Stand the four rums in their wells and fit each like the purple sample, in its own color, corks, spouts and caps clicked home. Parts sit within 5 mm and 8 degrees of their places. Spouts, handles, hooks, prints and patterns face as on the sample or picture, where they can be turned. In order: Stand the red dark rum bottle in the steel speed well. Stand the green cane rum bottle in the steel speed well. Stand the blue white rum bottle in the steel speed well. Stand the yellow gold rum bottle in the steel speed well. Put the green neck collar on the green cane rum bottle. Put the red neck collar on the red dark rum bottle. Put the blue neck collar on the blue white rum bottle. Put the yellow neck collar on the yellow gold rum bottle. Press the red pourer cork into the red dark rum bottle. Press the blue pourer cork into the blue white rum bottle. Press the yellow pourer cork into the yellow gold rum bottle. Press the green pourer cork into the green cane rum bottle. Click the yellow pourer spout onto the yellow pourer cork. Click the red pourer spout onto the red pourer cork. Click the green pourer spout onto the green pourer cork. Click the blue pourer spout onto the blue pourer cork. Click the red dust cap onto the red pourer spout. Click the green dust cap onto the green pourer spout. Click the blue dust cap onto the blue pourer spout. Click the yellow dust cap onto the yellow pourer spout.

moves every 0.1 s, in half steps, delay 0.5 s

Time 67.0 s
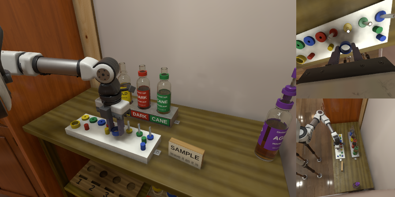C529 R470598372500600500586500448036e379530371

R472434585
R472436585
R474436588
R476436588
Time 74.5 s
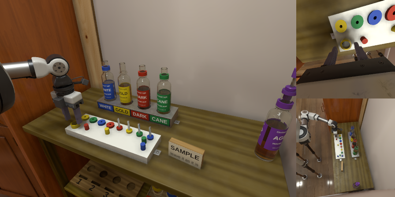C529 R424602392500600500590500456053e353533335

R498500500500500500460
R500500500500500500460
hold
R500498500500500500460
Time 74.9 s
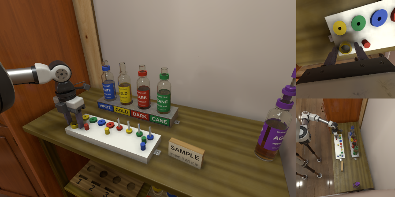C529 R424606393500600500590500456053e354535335

R500500500500500500463
R500500500
hold
hold
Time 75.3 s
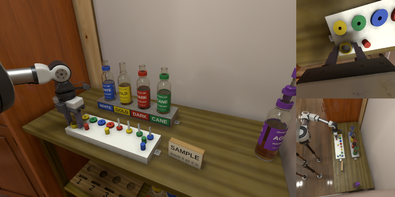C529 R424606393500600500590500456041e354535335

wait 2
R500484500
R502466500
R507446507
R521430514
R537418528e519466548
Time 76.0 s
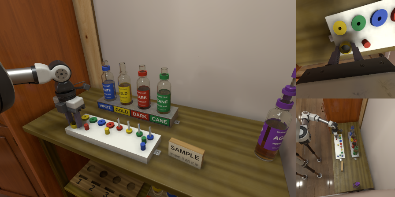C529 R424606393500600500590500456036e354535335

R552414542e533470568
R561416549
R565418551
R565420551
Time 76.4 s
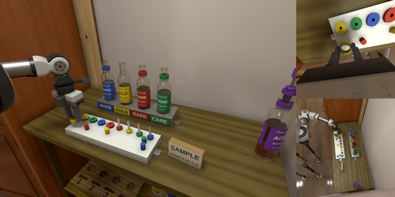C529 R425598394500600500590500456036e354532336

R567420552
R567420552
R567420552
R569422550
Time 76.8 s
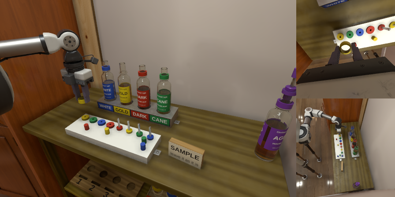C529 R436580402500600500590500456036e359524349

R571424548
R571438550
R567454552
R555472546
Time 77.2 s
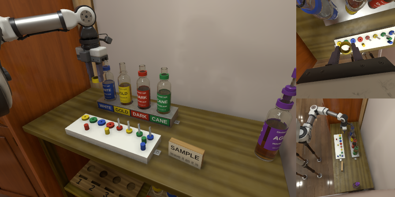C529 R450563413500600500590500456036e371515364

R542484535
R526492521
R513496511
hold
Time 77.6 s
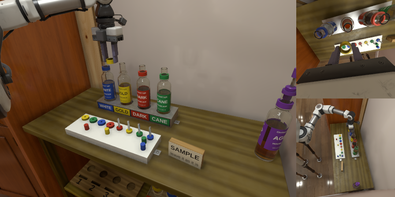C529 R464549423500600499590500456036e386506375

R500500502
hold
hold
hold
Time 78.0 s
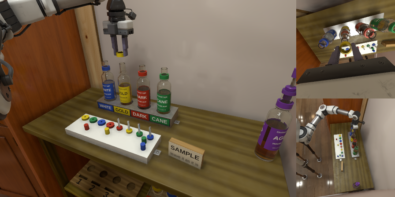C529 R472546430499600500590500456036e397503381

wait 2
R500520504
R497540506
R497546506
R498540504
R500540500
R500544500
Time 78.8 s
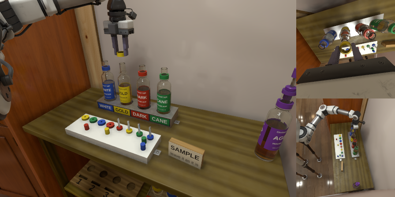C529 R472545430500600500590500456036e398503381

R500544500
R500540500
R500524500
hold
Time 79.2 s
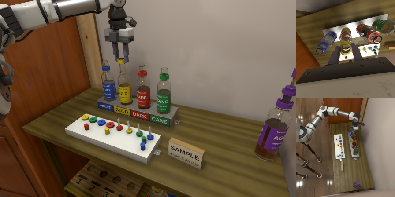C529 R472554431499600500590500456036e397507382

hold
R500500500500500498516
hold
R500500500500500500500
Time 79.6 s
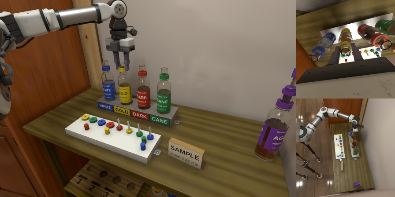C529 R472563431500600500590500456036e396512382

hold
hold
hold
hold
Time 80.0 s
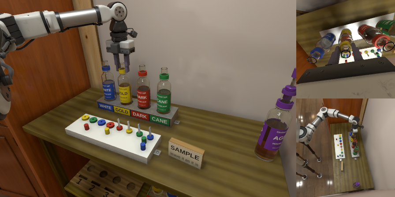C529 R472564431500600500590500456036e396512382

hold
R500486500
R500470498
R499450494
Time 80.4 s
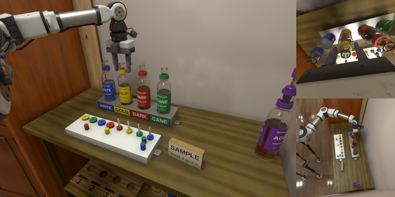C529 R472564431500600500590500456052e396512382

R496442481500498500500
R487460456500488500500
R479490431500476500495
R476522423500468500500
R478542427498466500500
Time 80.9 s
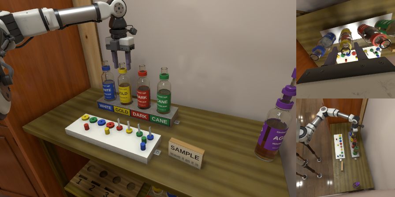C529 R472560431500600500590500456052e396511382

R479556433498464500500
R481562437498464500500
R482568442500464500500e466534478
R484570446500464500500
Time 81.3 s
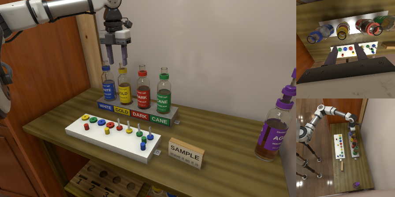C529 R469553421500600501594500467052e391506378

R483572450500464500500
R483570452498464500500
R487568456498466500500
R488564462500470500500
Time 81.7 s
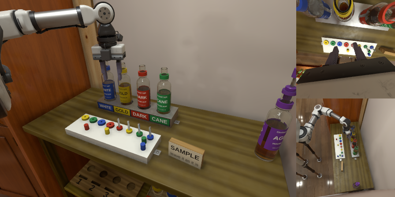C529 R465565407500600500600500492047e381510372

R493554473500478500500
R494542481500486500500
R497528490
R498516496
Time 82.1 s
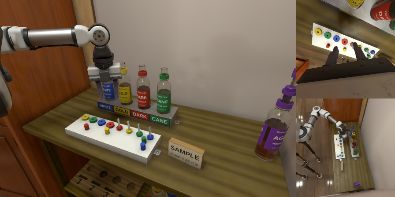C529 R461580396500600500598500518047e375517368

hold
hold
hold
hold
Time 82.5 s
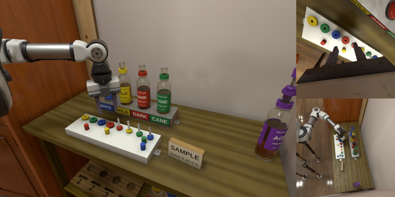C529 R460591391500600500595500532047e373523366

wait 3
R500518500
R500536500
R500552500e500536498
R500556500e500536498
R500550498
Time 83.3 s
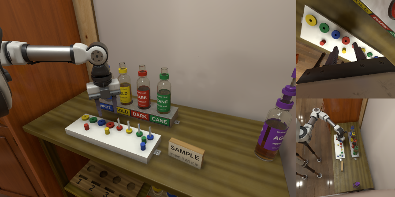C529 R460592390500600500595500532047e373524366

R502536498
R500518500
R500506500
hold
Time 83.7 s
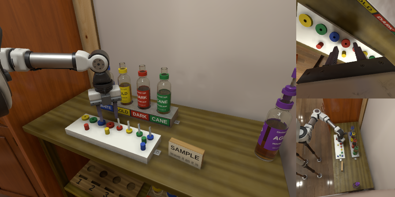C529 R460600390500600500595500532047e373527366

R500500500500500500460
R500500500500500500460
R500500500500500500460
R500500500500500500460
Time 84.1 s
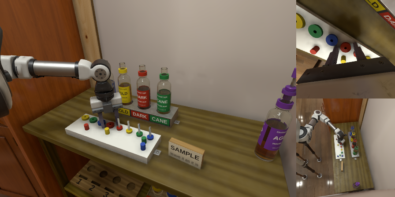C529 R460606390500600500595500532047e374531366

hold
hold
hold
hold
hold
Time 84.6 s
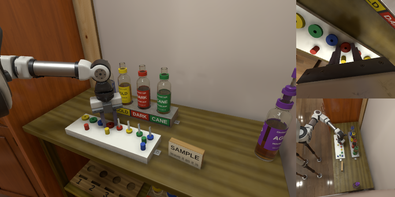C529 R460606390500600500595500532031e374531366

hold
R500486500
R500470500
R500448500
R504430502
R515414510e509466511
R528408519e520462522
R535406526
